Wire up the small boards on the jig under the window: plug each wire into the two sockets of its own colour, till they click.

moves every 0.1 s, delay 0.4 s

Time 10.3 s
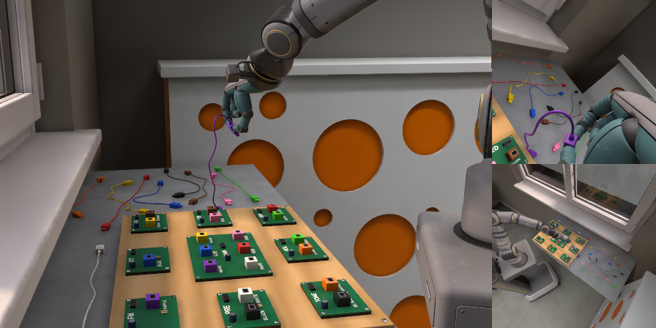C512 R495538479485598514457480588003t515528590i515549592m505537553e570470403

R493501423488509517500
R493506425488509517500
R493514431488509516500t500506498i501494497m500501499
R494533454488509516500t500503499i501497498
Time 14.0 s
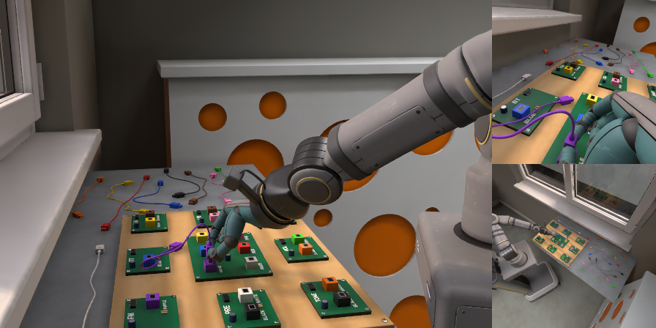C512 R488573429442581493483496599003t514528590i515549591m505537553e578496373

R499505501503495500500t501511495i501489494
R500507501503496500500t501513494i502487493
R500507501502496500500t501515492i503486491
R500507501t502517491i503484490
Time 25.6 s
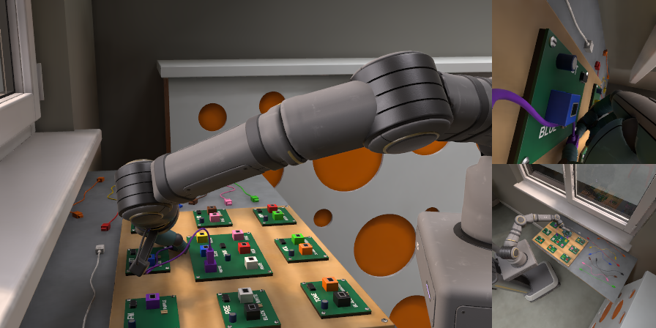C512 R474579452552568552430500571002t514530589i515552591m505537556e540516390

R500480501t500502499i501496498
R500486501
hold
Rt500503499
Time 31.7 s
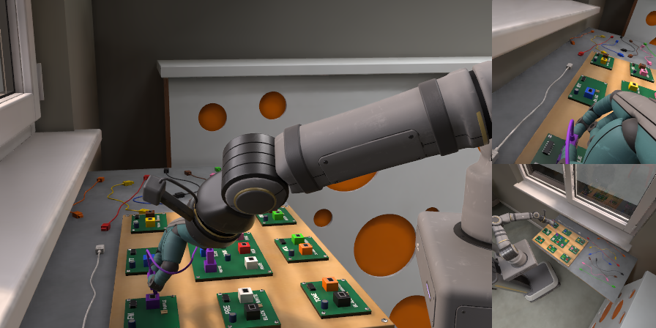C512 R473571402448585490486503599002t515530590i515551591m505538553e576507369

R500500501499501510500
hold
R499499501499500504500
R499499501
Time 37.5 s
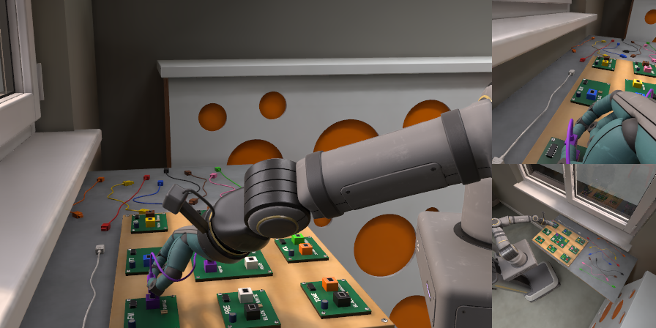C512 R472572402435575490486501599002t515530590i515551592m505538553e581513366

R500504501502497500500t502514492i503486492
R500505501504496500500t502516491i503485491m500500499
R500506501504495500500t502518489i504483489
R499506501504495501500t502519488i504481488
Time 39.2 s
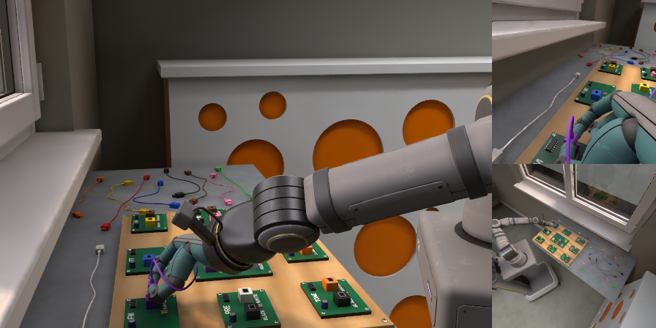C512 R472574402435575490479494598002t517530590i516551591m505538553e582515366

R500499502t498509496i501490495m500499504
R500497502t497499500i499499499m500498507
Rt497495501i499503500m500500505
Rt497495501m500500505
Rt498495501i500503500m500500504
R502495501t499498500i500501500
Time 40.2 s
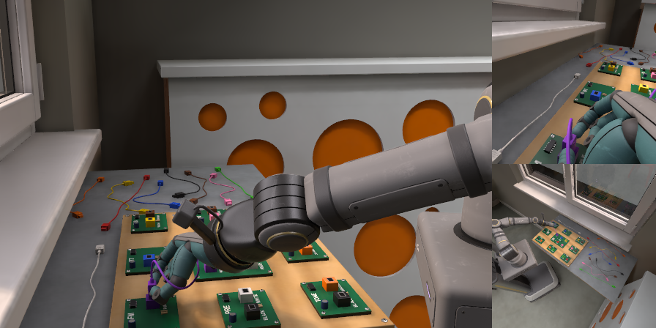C512 R473574403435575490479494598008t514525590i515554591m505536561e582514366

R512478503
R508485502
R505492502
hold
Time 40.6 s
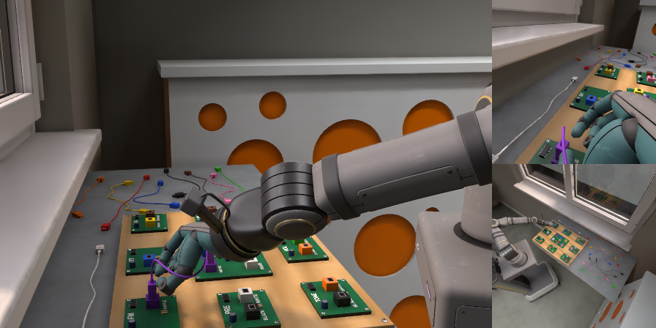C512 R475570403434575490479494598008t514525590i515554591m505536562e585512366

Rt501500500
hold
hold
R499500501
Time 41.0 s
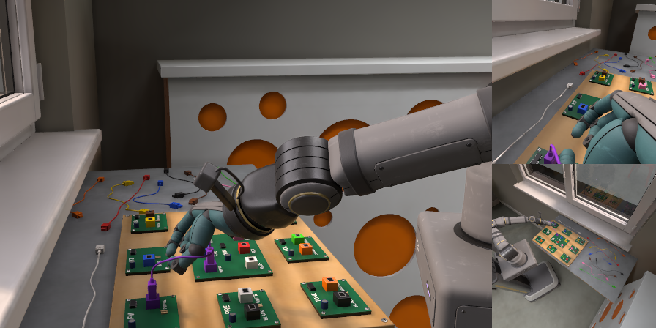C512 R478564404435575490479494598007t514525590i515554591m505536562e589508367

hold
R499495501t499497500i499503500
R500488501
R500476501i500502500
R500464501
R500458501
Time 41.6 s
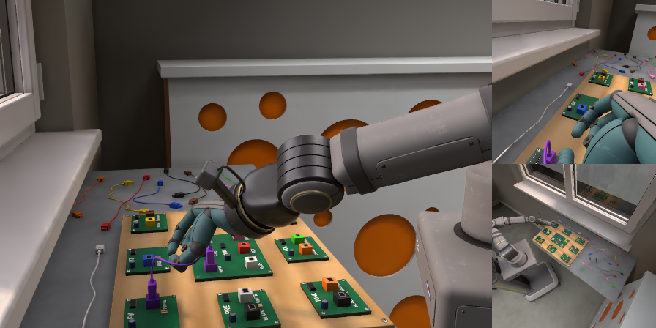C512 R478564404434575490479494598007t515525590i515554591m505536562e589508367

R499459501
R499465501
R499473501
R499481501
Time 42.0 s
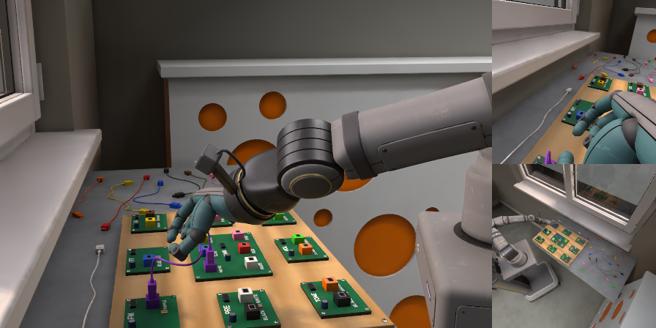C512 R478559404435575490479494598011t514523590i514557591m505536562e590505367

hold
R500495501
hold
hold
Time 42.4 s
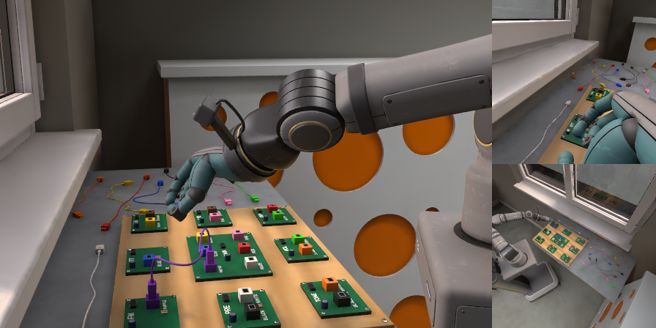C512 R478548404435575490479494598012t514522590i515557591m505536562e592500369

hold
hold
B500497502
B501489508
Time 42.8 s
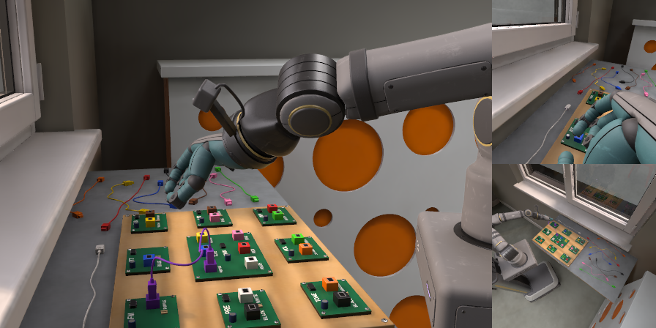C512 R478545404435575490479494598012t514522590i515557591m505536562e592499370

B501477517
B503464527
B504452536
B505442543
B505436548
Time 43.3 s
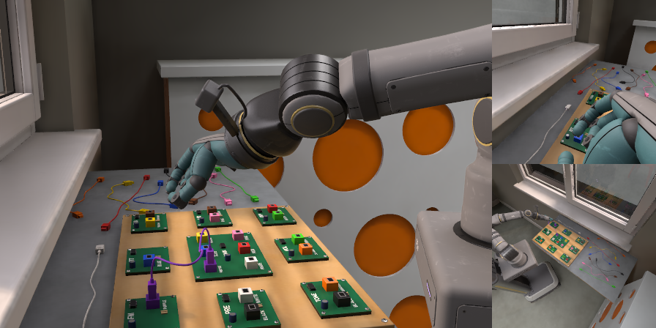C512 R479545404435575489477494597012t514522590i515557591m505536562e593499371

B506431551
B507429553
B507429553
B506433551
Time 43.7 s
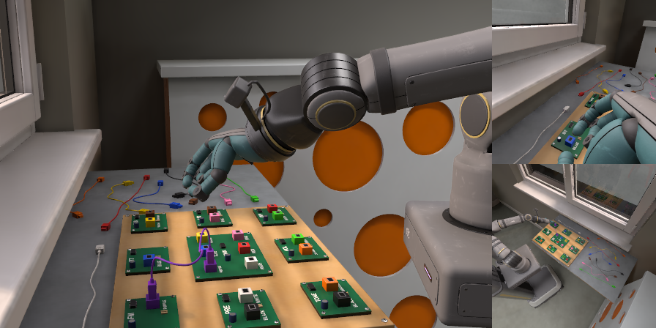C512 R484545411436575483468494594012t514522590i515557591m505536562e600499387

B506439547
B505446541
B504456533
B502468524
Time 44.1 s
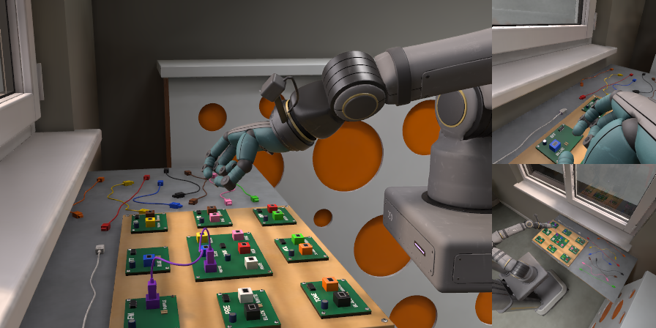C512 R490545422439575474454494589012t514522590i515557591m505536562e608499414

B501481514
hold
hold
hold
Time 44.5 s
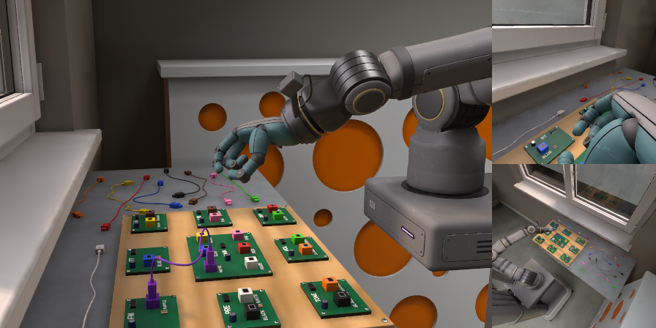C512 R493545430442575467445494583012t514522590i515557591m505536562e612499437

hold
hold
R497500509
R494500519
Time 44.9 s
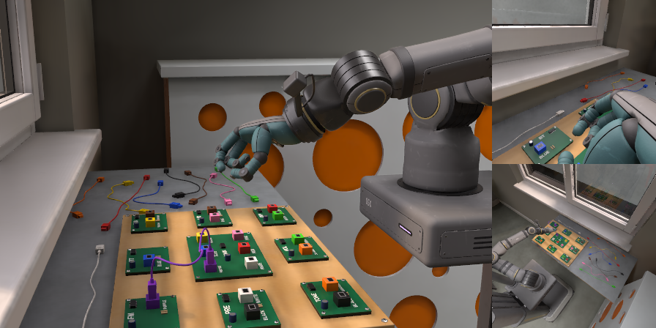C512 R494545430443575466444494583012t514522590i515557591m505536562e613499442

R489500536502499499500
R485499551504498498500
R481499563509496495500
R479499570513494493500
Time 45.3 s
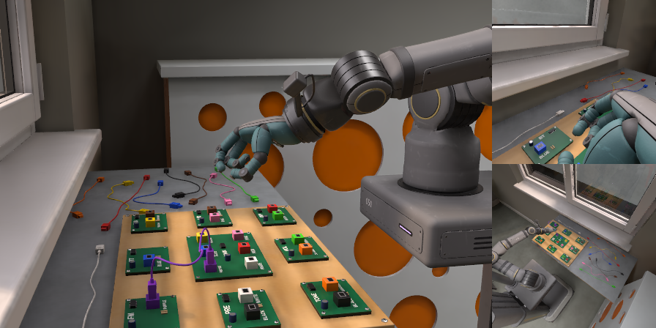C512 R494545431443575466444494583012t514522590i515557591m505536562e612499442

R478499574517492491500
R477499575519491490500
R477499575520490490500
R477499575520490489500
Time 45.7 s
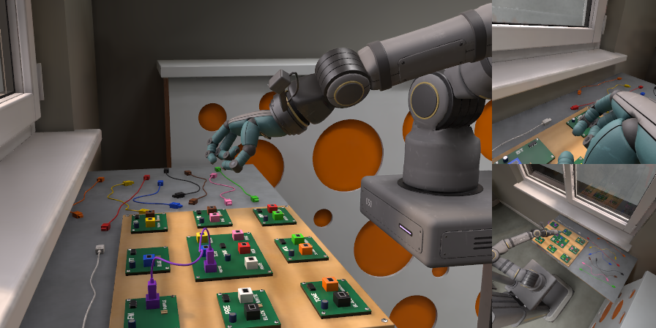C512 R489545445446578469442492581012t514522590i515557591m505536562e608492444

R477499575520490489500
R477499575520490489500
R477499575521489490500
R477499576521489490500
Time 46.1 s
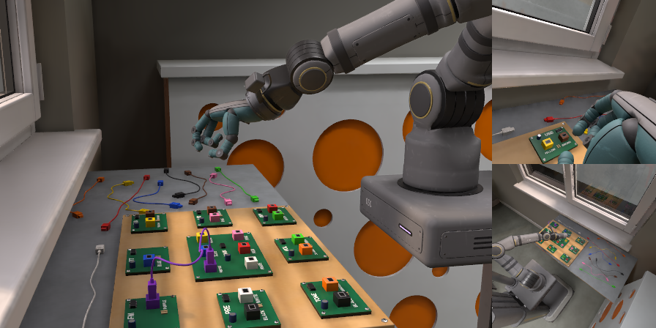C512 R483545468456588480433483572012t514522590i515557591m505536562e596480450

R477498575521489490500
R477499575521490489500
R477499575520490490500
R477499576520490490500
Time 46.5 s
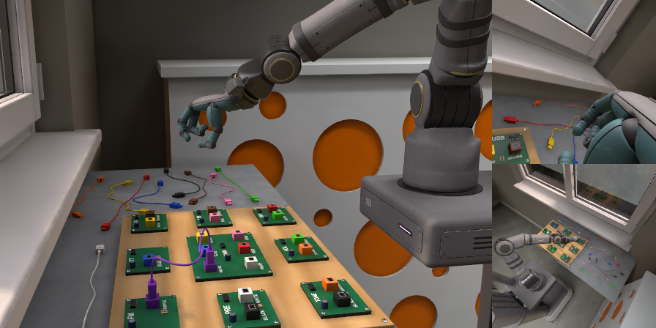C512 R477545491468595496424477560012t514522590i515557591m505536562e582472460

R477499576520490490500
R478499576521490490500
R478500576521490490500
R478500576521490490500
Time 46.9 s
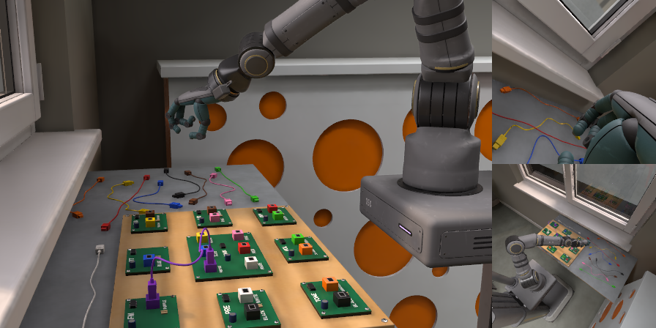C512 R470545513479597514415475546012t514522590i515557591m505536562e569469471

R478501577521490489500
R478501577520490489500
R479501577520490489500
R479501576520490490500
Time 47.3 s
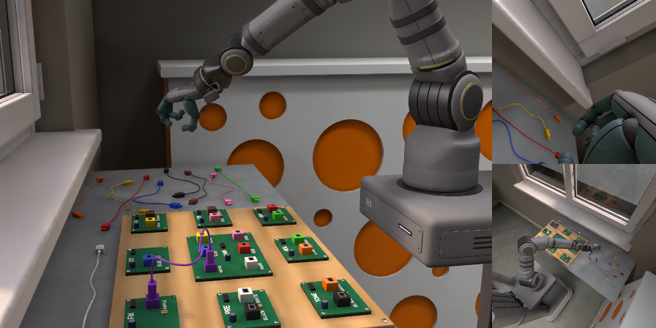C512 R463545536486594532408476531012t514522590i515557591m505536562e558470483

R479501576521490490500
R479502576521490490500
R480508574521490490500
R482516570520490490500
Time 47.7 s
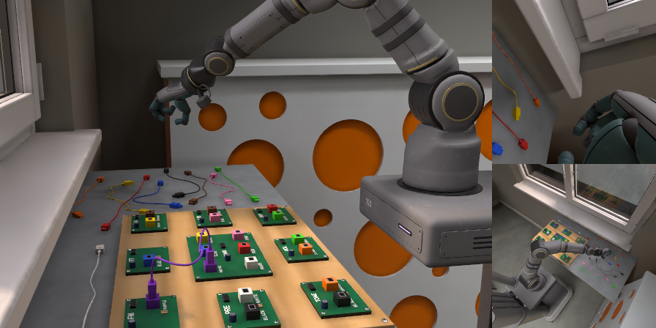C512 R457545559493586551403482516012t514522590i515557591m505536562e549474496

R486535553519491491500
R491554535518491492500
R495566516514493494500
R498568505510495495500
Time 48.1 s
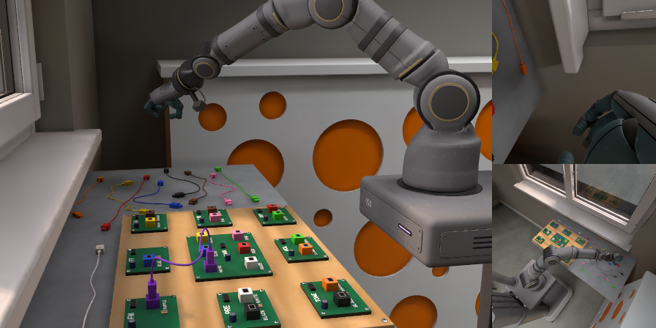C512 R450546582495574567400491502012t514522590i515557591m505536562e542483510

R499559500506497497500
R500548499
R500535499
R500525500
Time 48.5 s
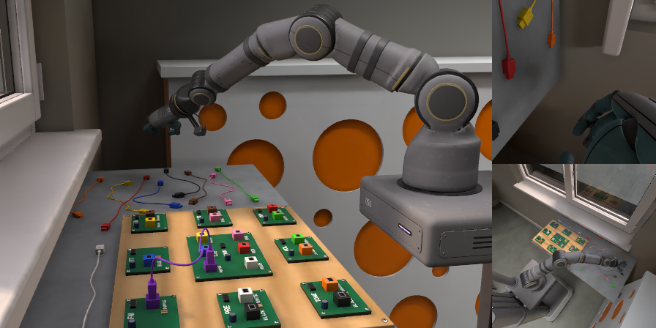C512 R447560593495562579400500493012t514522590i515557591m505536562e534497516

R500515500
hold
hold
hold
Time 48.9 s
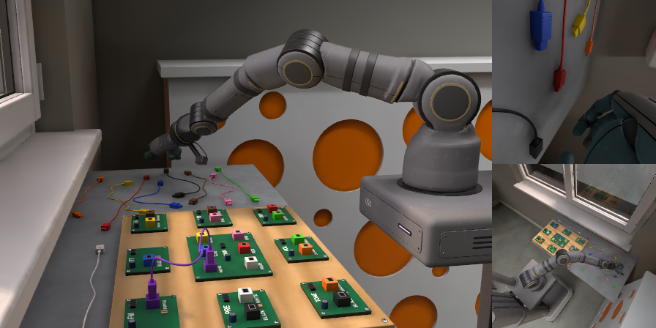C512 R447575593494559581400502491012t514522590i515557591m505536562e528509512

hold
hold
hold
hold
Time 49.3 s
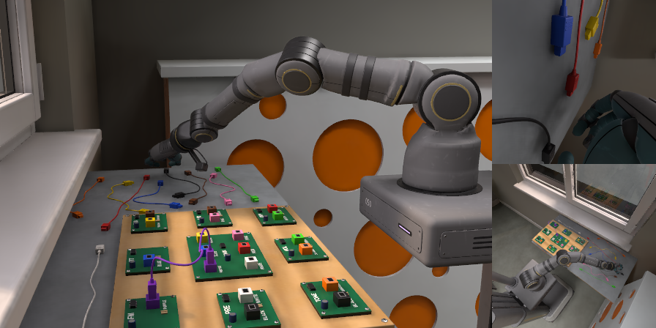C512 R447578593494559581400502491012t514522590i515557591m505536562e527512512

R501499499
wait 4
R500504505500500501500
R500508510
R501512514500500502500
R500512515
R501511513
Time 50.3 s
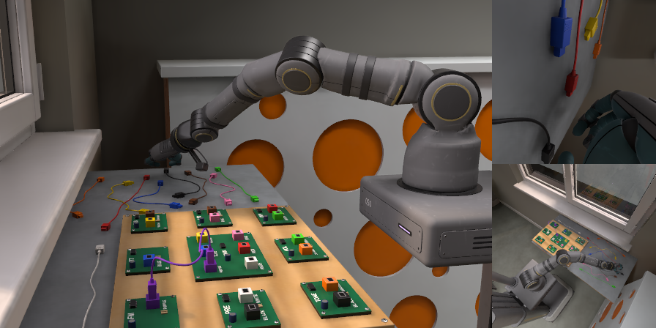C512 R447578593494559581400502491012t514522590i515557591m505536562e527512511

R499509510
R500508508500500501500
R499507506
R500505505
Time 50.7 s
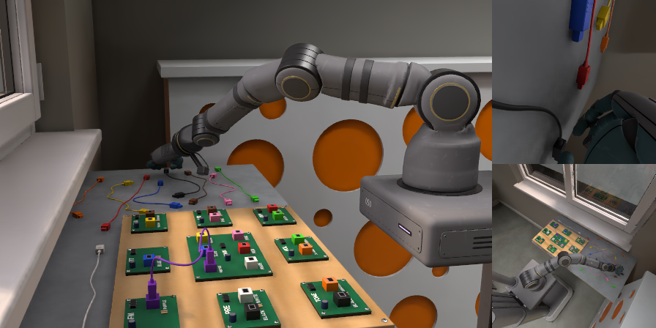C512 R447581597493559581400501491012t514522590i515557591m505536562e527515514

hold
hold
hold
Rt501499501
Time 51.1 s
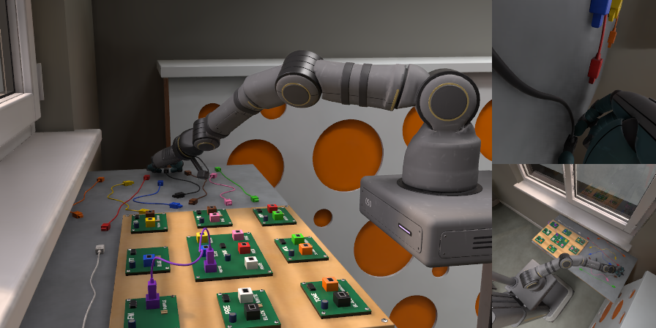C512 R447583599493559581400500491011t514522590i515557591m505536562e527518517

hold
Rt501502501i500498501
Rt501504501i500496501
Ri500495500
Rt501503500i501495500
Rt501502500i501495500
Rt501502500i501495500
Rt501502500i501494500
